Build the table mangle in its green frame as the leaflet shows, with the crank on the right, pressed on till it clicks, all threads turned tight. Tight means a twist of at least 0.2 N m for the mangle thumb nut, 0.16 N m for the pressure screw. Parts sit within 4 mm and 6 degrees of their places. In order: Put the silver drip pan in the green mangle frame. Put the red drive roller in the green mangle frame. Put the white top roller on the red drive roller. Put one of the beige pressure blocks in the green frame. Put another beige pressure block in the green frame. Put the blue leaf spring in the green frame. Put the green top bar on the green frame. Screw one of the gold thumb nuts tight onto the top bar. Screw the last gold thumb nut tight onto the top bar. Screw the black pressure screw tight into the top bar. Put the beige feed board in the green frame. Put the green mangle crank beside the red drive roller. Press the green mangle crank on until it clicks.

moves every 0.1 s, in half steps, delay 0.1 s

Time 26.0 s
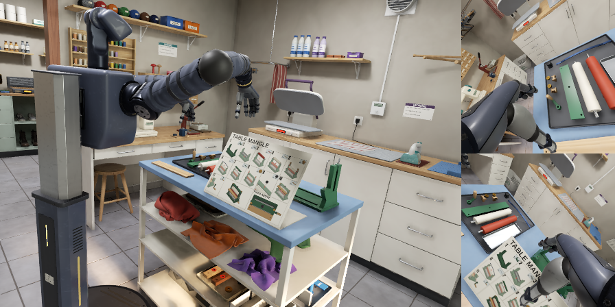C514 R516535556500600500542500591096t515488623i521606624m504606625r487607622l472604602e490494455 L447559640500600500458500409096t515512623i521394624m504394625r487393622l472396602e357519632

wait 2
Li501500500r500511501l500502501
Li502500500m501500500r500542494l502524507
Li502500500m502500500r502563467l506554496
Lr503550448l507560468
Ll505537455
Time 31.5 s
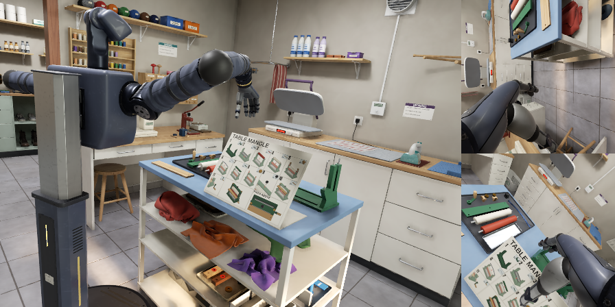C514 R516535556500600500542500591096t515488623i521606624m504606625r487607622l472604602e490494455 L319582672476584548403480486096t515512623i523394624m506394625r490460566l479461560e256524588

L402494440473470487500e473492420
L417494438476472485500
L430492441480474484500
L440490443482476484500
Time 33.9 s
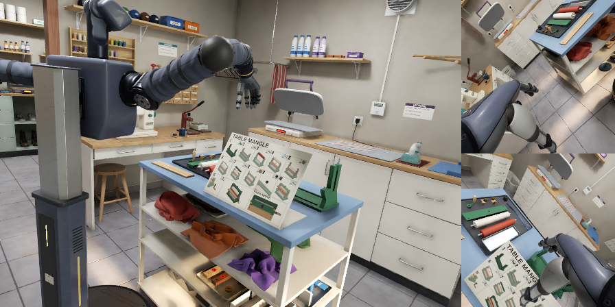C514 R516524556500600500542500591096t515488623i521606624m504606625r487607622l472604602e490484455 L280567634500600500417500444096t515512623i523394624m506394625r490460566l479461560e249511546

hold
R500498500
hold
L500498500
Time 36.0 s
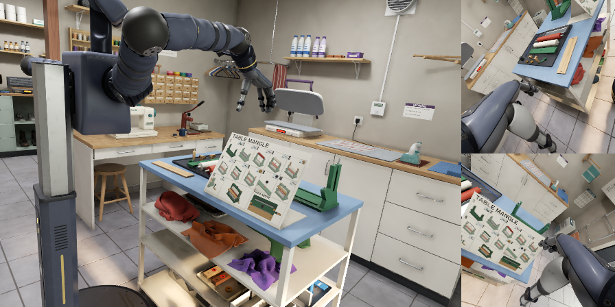C514 R520522488500600500578500562096t515488623i521606624m504606625r487607622l472604602e451481410 L344564663500600500401500487096t515512623i523394624m506394625r490460566l479461560e276508599

B500500418
B500500416
B500500416
B500500416
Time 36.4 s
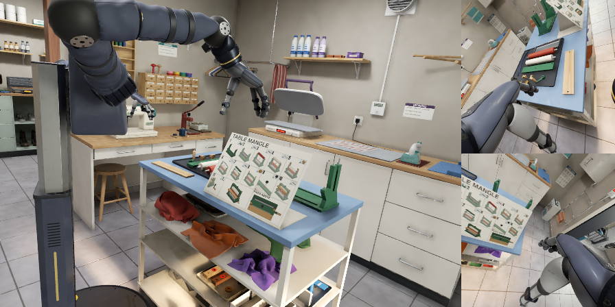C514 R509522452500600500591500541096t515488623i521606624m504606625r487607622l472604602e423481394 L382564666500600500401500512096t515512623i523394624m506394625r490460566l479461560e300508621

B500500416
B500500417
B500500419
B500500421
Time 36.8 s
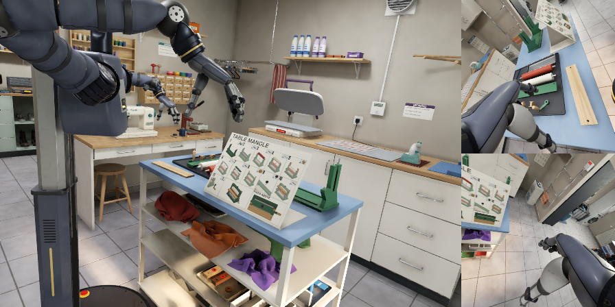C514 R489522420500600500599500517096t515488623i521606624m504606625r487607622l472604602e392481385 L421564659500600500407500537096t515512623i523394624m506394625r490460566l479461560e330508636

B500500424
B500500427
B500500431
B500500436
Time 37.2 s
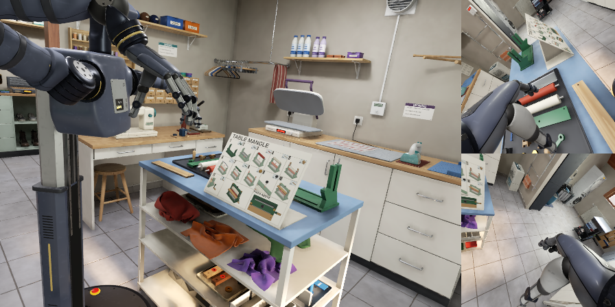C514 R465522396500600500600500494096t515488623i521606624m504606625r487607622l472604602e362481385 L453564645500600500418500557096t515512623i523394624m506394625r490460566l479461560e359508643

B500500441
B500500446
B500500452
B500500458
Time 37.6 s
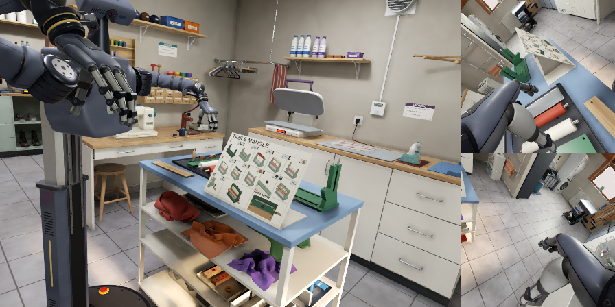C514 R444522383500600500597500477096t515488623i521606624m504606625r487607622l472604602e338481389 L473564630500600500429500570096t515512623i523394624m506394625r490460566l479461560e383508643

R502500500 L498500502 B500500464
B500500470
B500500477
B500500484
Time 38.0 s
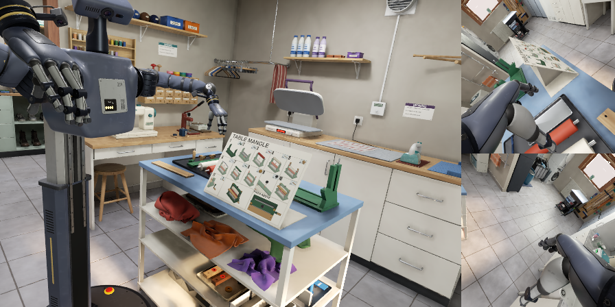C514 R426522375500600500594500465096t515488623i521606624m504606625r487607622l472604602e325481394 L488564616500600500438500579096t515512623i523394624m506394625r490460566l479461560e397508642

R502498502 L500500502 B500500491
B502500497
L500500502 B511500504
B525500510
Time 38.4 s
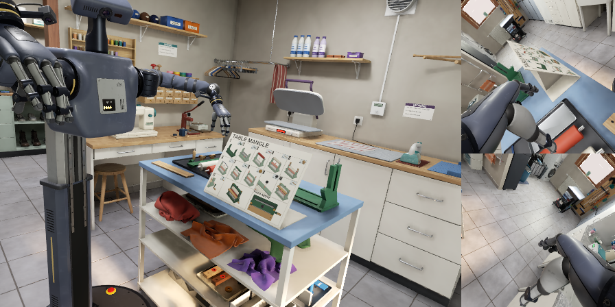C514 R422521373500600500592500462096t515488623i521606624m504606625r487607622l472604602e321481396 L491564612500600500441500581096t515512623i523394624m506394625r490460566l479461560e402508641

B539501515
B549501519
B556501521
R506502499 B559501521
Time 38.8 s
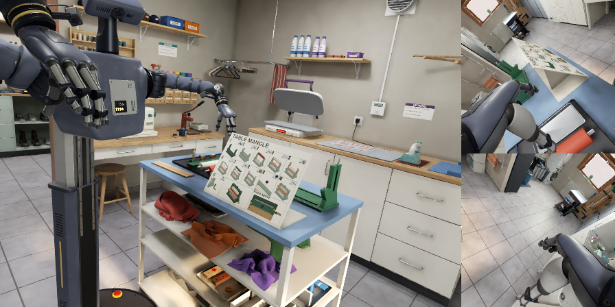C514 R442521370500600500594500466096t515488623i521606624m504606625r487607622l472604602e340481388 L500564612500600500438500578096t515512623i523394624m506394625r490460566l479461560e410508636

L498500504500498500500 B558501521
L496498504 B552501519
B543501516
B531500511
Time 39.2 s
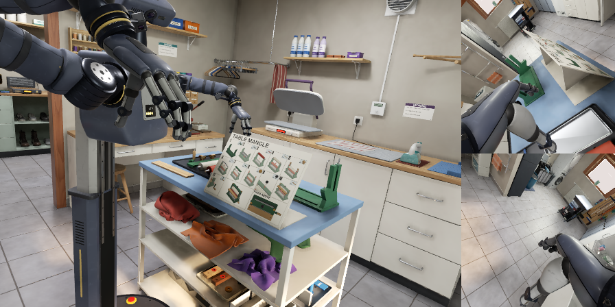C514 R475522366500600500596500471096t515488623i521606624m504606625r487607622l472604602e371481377 L518564611500600500432500574096t515512623i523394624m506394625r490460566l479461560e426508629

B516500505
L492498501
hold
hold
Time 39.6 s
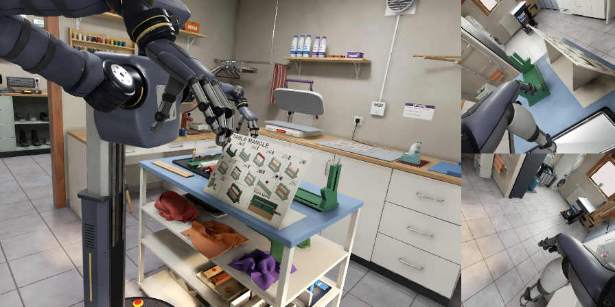C514 R487522364499600500596501474096t515488623i521606624m504606625r487607622l472604602e382481374 L525564610499600500431500572096t515512623i523394624m506394625r490460566l479461560e431508627

hold
hold
L504518500498500500500t500495501i500508501m500505500
L496536504496500496500t500488501i500515501m500512500
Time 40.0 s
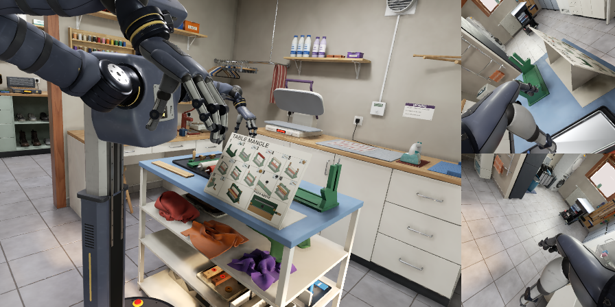C514 R485522365500600500596500473096t515488623i521606624m504606625r487607622l472604602e382481374 L524564610500600500431500572096t515512623i523394624m506394625r490460566l479461560e431508627

L489568507493498491500t500488501i500514500m500512500
L489598511489498489500t500487500i501511500m500512500
L490620513486498486500t500488500i501512500m500512500
L493630511486498486500t500487500i500513500m500512500
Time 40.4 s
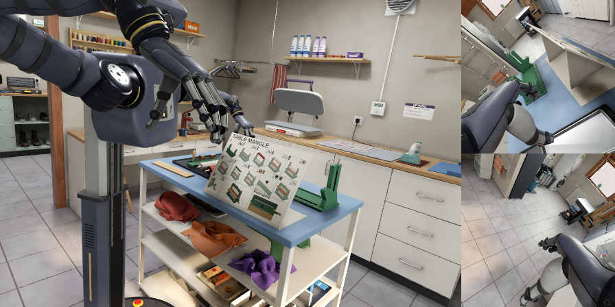C514 R485522365500600500596500474096t515488623i521606624m504606625r487607622l472604602e382481374 L522578612505600495430507571074t515498624i523411625m506407625r490460566l479461560e430512627

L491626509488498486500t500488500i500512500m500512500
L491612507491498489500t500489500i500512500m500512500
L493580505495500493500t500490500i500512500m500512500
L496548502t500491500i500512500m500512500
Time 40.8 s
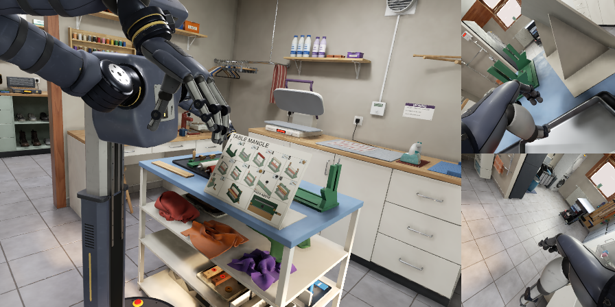C514 R485522365500600500596500474096t515488623i521606624m504606625r487607622l472604602e382481374 L521605613515598485431521569043t515483624i524427625m506423625r490460566l479461560e431527626

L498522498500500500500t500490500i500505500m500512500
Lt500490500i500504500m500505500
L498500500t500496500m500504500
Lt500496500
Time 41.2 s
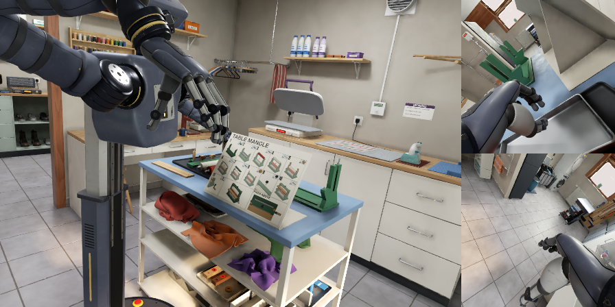C514 R485522365500600500596500474096t515488623i521606624m504606625r487607622l472604602e382481374 L521612613516597484431522569019t515471625i524437626m506437626r490460566l479461560e432532625

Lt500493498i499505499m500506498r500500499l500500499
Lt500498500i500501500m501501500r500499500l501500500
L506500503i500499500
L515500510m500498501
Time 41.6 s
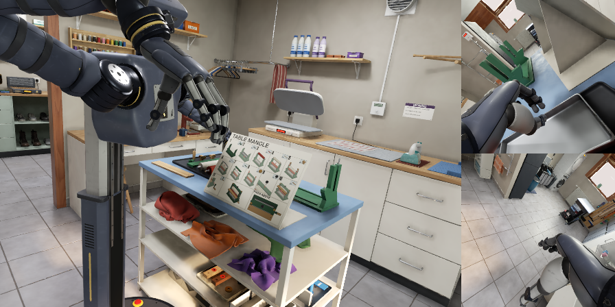C514 R485522365500600500596500474096t515488623i521606624m504606625r487607622l472604602e382481374 L520612614516597484431522569009t515465624i523442625m506441625r490460566l479461559e432532625

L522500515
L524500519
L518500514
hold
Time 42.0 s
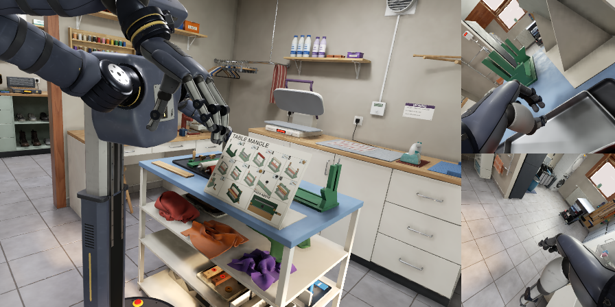C514 R485522365500600500596500473096t515488623i521606624m504606625r487607622l472604602e382481374 L524612616516597484431522569013t515467625i524439625m506439626r490459566l479461560e436533626

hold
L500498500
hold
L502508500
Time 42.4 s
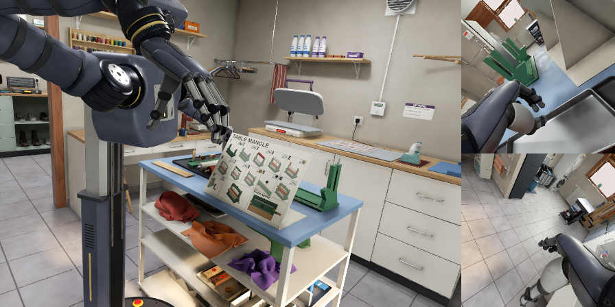C514 R485522365500600500596500474096t515488623i521606624m504606625r487607622l472604602e382481374 L526612617516597484431522569013t515467625i524439625m506439626r490459566l479461560e437533626

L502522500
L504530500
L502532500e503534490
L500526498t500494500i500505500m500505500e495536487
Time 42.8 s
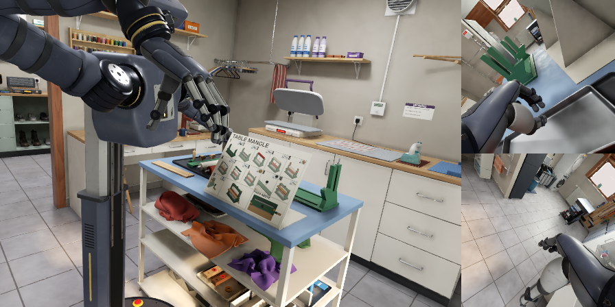C514 R485522365500600500596500474096t515488623i521606624m504606625r487607622l472604602e382481374 L526616617516597484431522569013t515467625i524439625m506439626r490459566l479461560e439535626

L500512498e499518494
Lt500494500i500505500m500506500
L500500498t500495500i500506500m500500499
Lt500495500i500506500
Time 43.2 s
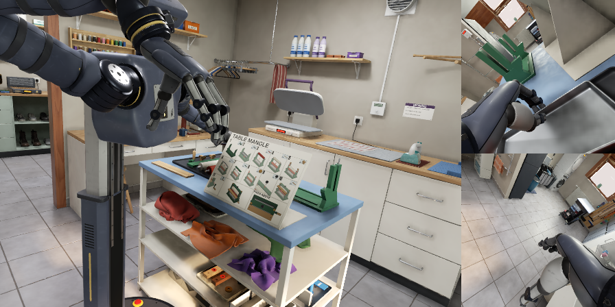C514 R485522365500600500596500473096t515488623i521606624m504606625r487607622l472604602e382481374 L526619617516597484431522569003t515462625i524444626m506443626r490459566l479461560e439540624

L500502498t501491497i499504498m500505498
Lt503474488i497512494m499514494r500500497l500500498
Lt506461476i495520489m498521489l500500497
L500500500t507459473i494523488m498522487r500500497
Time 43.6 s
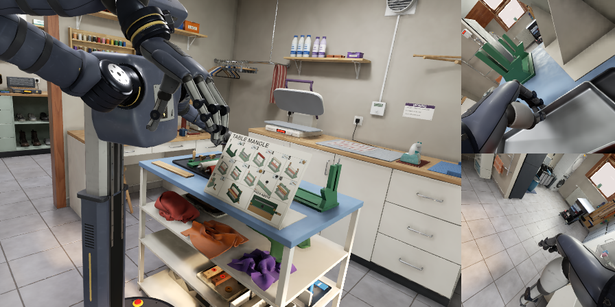C514 R485522365500600500596500474096t515488623i521606624m504606625r487607622l472604602e382481374 L527619617516597484431522569000t515458624i524446626m506445625r490459565l479461559e439540624

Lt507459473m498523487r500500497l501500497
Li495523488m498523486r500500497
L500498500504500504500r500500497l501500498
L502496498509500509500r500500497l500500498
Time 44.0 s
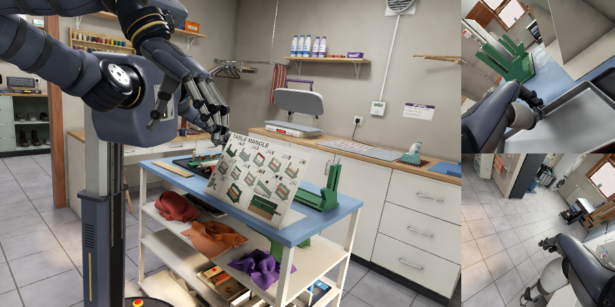C514 R485522365500600500596500474096t515488623i521606624m504606625r487607622l472604602e382481374 L527619617516597484431523569000t515457624i524446625m506445625r490460561l479461555e439540624

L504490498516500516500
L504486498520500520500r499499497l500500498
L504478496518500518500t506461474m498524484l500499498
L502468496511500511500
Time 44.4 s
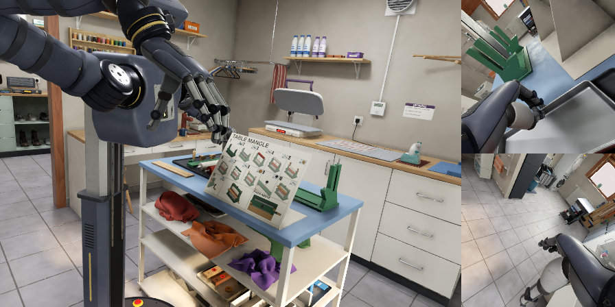C514 R485522365500600500596500473096t515488623i521606624m504606625r487607622l472604602e382481374 L527617617505600494429508570000t516457624i525446625m506446625r490460558l479461553e443531628

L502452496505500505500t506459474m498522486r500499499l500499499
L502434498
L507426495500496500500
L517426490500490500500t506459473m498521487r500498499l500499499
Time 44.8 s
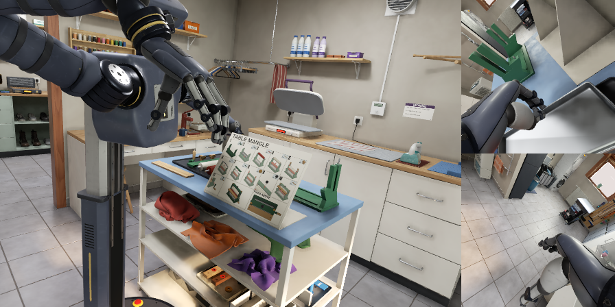C514 R485522365500600500596500474096t515488623i521606624m504606625r487607622l472604602e382481374 L527608616500600500429500571000t516458624i525447625m507447625r490458557l478459552e443523629

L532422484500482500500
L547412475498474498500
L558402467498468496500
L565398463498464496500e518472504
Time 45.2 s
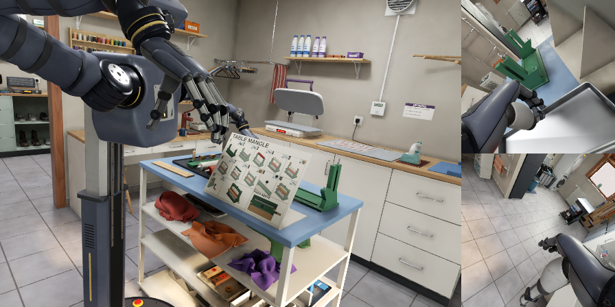C514 R485522365500600500596500473096t515488623i521606624m504606625r487607622l472604602e382481374 L534590613501600499421502561000t515458624i525447625m506447625r490457556l478458551e441517629

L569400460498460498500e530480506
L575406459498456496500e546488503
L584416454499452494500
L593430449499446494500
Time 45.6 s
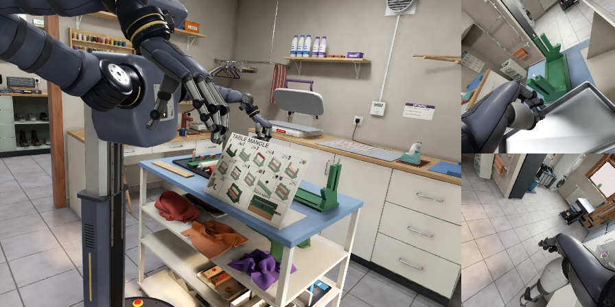C514 R485522365500600500596500473096t515488623i521606624m504606625r487607622l472604602e382481374 L549569604505600500407505535000t515458624i525447625m506447625r490457556l478458551e447512630

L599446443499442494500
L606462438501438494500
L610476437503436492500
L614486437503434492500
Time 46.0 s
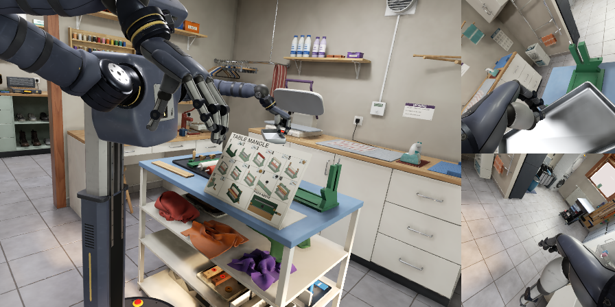C514 R485522365500600500596500474096t515488623i521606624m504606625r487607622l472604602e382481374 L570556592509600502401509494000t515458624i525447625m506447625r490457556l478458551e470512628

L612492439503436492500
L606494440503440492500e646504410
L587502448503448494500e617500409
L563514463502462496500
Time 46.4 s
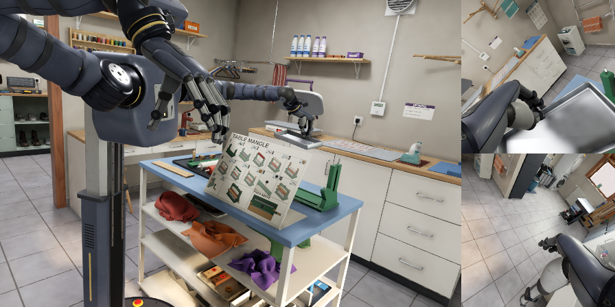C514 R485522365500600500596500473096t515488623i521606624m504606625r487607622l472604602e382481374 L595554579513599508415515450000t515458624i525447625m506447625r490457556l478458551e503514613

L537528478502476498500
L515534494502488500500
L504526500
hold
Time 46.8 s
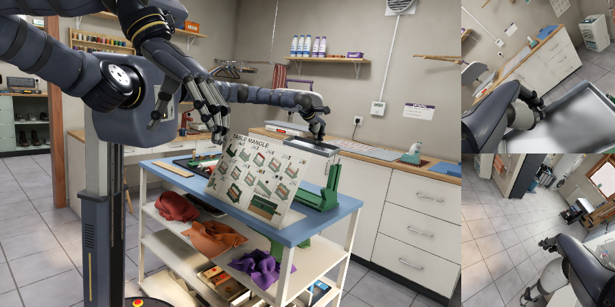C514 R485522364500600500596500473096t515488623i521606624m504606625r487607622l472604602e382481374 L604559573512599512427517434000t515458624i525447625m506447625r490457556l478458551e515515601

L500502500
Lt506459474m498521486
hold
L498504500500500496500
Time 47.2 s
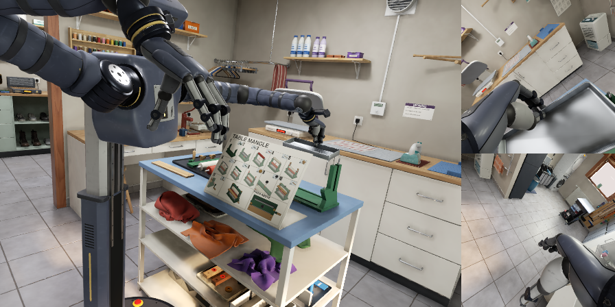C514 R485522365500600500596500473096t515488623i521606624m504606625r487607622l472604602e382481374 L604561574512598512427517434000t515458624i524447625m506447625r490457556l478458551e515516601

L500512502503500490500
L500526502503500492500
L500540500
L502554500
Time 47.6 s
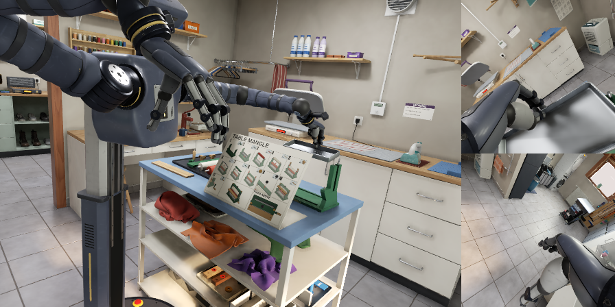C514 R485522365500600500596500474096t515488623i521606624m504606625r487607622l472604602e382481374 L605564574517598514428522434000t516458624i525447625m507447624r490457556l478458551e514517601

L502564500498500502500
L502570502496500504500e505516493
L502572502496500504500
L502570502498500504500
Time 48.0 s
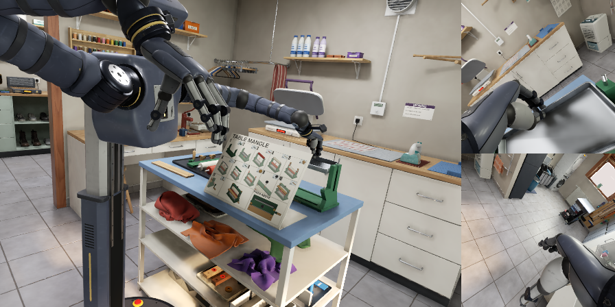C514 R485522365500600500596500474096t515488623i521606624m504606625r487607622l472604602e382481374 L605578574516598512427520434000t516458624i525447625m507447624r490457556l478458551e515522600

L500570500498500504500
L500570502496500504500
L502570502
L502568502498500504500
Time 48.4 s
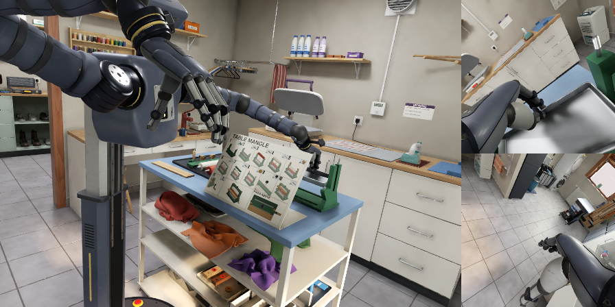C514 R485522365500600500596500474096t515488623i521606624m504606625r487607622l472604602e382481374 L605593574513599510427516434000t516458624i525447625m507447624r490457556l478458551e516527597

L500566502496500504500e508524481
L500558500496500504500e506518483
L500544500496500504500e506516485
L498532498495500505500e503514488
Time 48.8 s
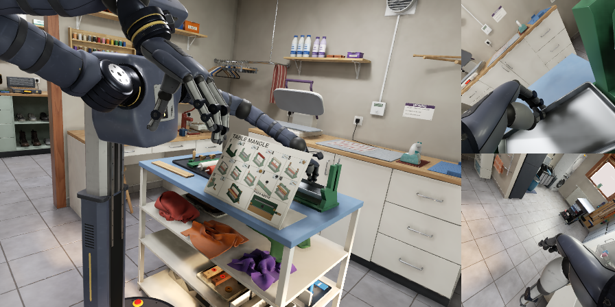C514 R485522365500600500596500473096t515488623i521606624m504606625r487607622l472604602e382481374 L606608575510599507427513433000t516458624i525447625m507447624r490457556l478458551e518533593

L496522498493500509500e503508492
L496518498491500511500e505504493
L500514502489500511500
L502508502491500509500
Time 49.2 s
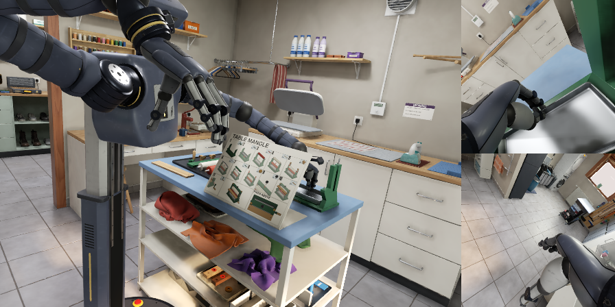C514 R485522365500600500596500474096t515488623i521606624m504606625r487607622l472604602e382481374 L605614574504600502426505433000t516458624i525447625m507447624r490457556l478458551e519535591

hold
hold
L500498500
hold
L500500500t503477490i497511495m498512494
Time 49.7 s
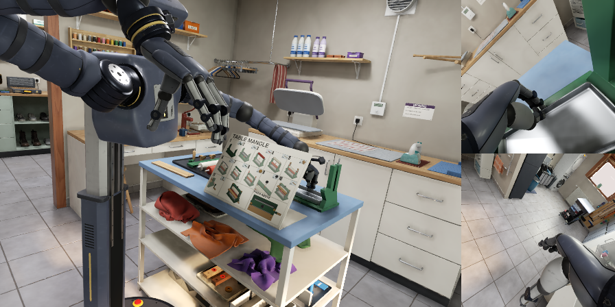C514 R485522365500600500596500473096t515488623i521606624m504606625r487607622l472604602e382481374 L605615574500600499426499433000t516458624i525447625m507447624r490457556l478458551e519535590

Lt499500500i500501500m500501500
Lt500501500i500498500m501499500
Lt500502499i500497500m501497500
Lt500502499i500496500m501496500
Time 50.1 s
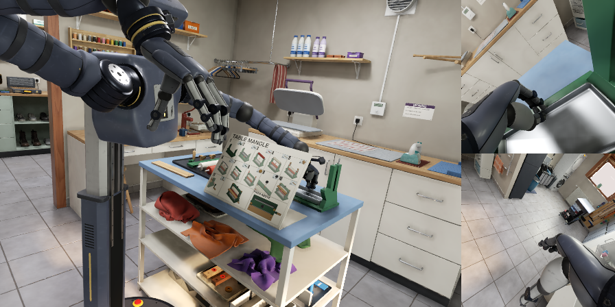C514 R485522365500600500596500473096t515488623i521606624m504606625r487607622l472604602e382481374 L605616574500600498426499433001t515462625i525446625m507446625r490457556l478458551e519535590

Lt500507499i500493500m500493500r500501502l500501501
Li499495500m500495500r500504504l501502505
Lt500504500r500501505l500501504
Lt500501501r500501503l501502504
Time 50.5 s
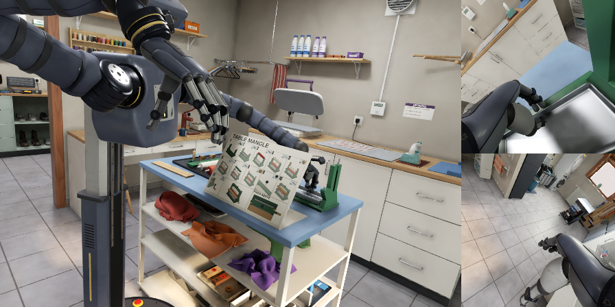C514 R485522365500600500596500474096t515488623i521606624m504606625r487607622l472604602e382481374 L605616574500600498426499433013t515468624i524439625m507439625r490459559l478460554e519535590

Lr500499504l500501504
Ll501500504
Lr500500503
hold
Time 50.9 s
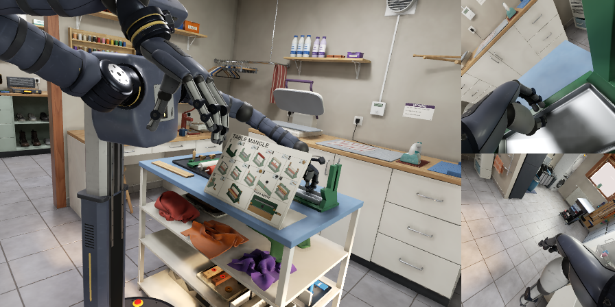C514 R485522365500600500596500474096t515488623i521606624m504606625r487607622l472604602e382481374 L605616574500600498426499433014t515468625i524439625m507439625r490459564l479461559e519535590

Lr500500502l500500501
Lr500501501
L500492500r500501501
L500478500
L499458506500502500500
L500440520500504500500
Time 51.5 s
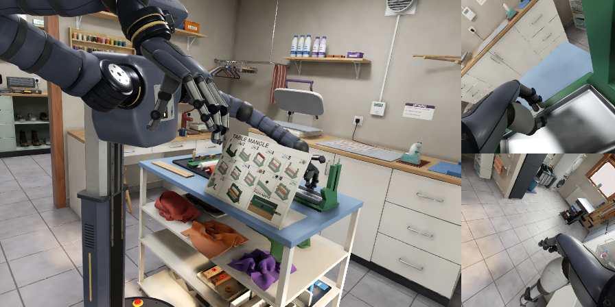C514 R485522365500600500596500474096t515488623i521606624m504606625r487607622l472604602e382481374 L605614574500600498426499433014t515468625i524439625m507439625r490460566l479461560e519534591

L503438547498508502500t500508500i500491500m500491500
L502452583498514502500t500516500i500483500m500483500
L497464608498522502500t500519500i500481500m500481500
L490470620500526504500e457472553
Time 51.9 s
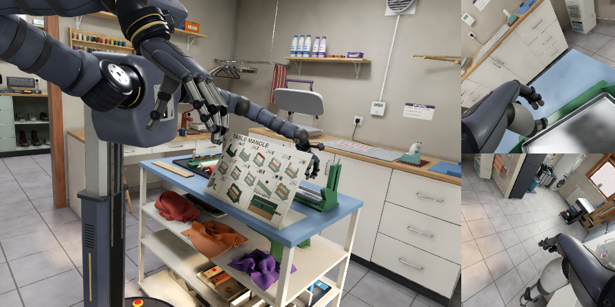C514 R485522364500600500596500473096t515488623i521606624m504606625r487607622l472604602e382481374 L606602584500600498422498438030t515475625i524431625m507430625r490460566l479461560e514529599

L466476615500532504500
L436482599500540504500
L406490580500546504500
L387498555500546504500
